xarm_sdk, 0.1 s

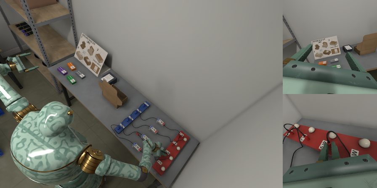R 468 -614 67, 28 -77 -57, -94 -34 1, 11. L 391 631 404, 95 -29 -7, -30 -86 -41, 110. Base. Camera -87 -441 1394, 58 18 -80, 50 -85 17
right.set_servo_cartesian([467.8, -613.6, 67.4, 179.4, -55.5, -69.4])
right.set_gripper_position(89)
left.set_servo_cartesian([391.0, 631.3, 403.8, -99.7, -65.5, -98.2])
left.set_gripper_position(850)
base.move(0.0, 0.0, 0.0)

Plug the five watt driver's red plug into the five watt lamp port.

right.set_servo_cartesian([467.3, -614.2, 61.1, 179.3, -55.5, -69.4])
right.set_gripper_position(2)
left.set_servo_cartesian([391.4, 631.4, 403.6, -99.7, -65.5, -98.2])
base.move(0.2, 0.0, 0.0)
